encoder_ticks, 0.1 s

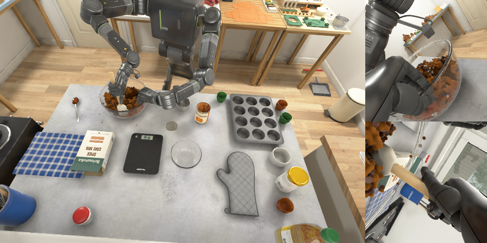R joints 104 20 -123 101 22 -75 30, 602 -130 191, 65 -70 -29, 69 71 -16, 0, tips 63 98 77, 23 45 59, 5 45 54, -12 42 46, -29 39 44. L joints 52 12 -31 62 93 -92 -74, 495 18 103, -11 -40 -91, 24 87 -42, 0, tips 15 -39 124, 19 -54 125, 2 -49 125, -12 -47 122, -28 -51 109. Torso joints 383. Base. Camera 1067 416 865, -55 -17 -82, -35 94 4
3228,2276,647,3195,2300,1200,2387,0,63,98,77,23,45,59,5,45,54,-12,42,46,-29,39,44,2636,2182,1696,2755,3109,1001,1202,0,15,-39,124,19,-54,125,2,-49,125,-12,-47,122,-28,-51,109,383,0,0,2048

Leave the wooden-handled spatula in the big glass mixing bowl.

3253,2308,644,3284,2355,1166,2356,0,64,95,79,23,45,56,6,47,53,-12,43,47,-29,41,43,2637,2183,1698,2755,3109,1004,1203,0,14,-73,106,20,-33,115,6,-37,118,-12,-45,121,-27,-49,109,383,0,0,2048
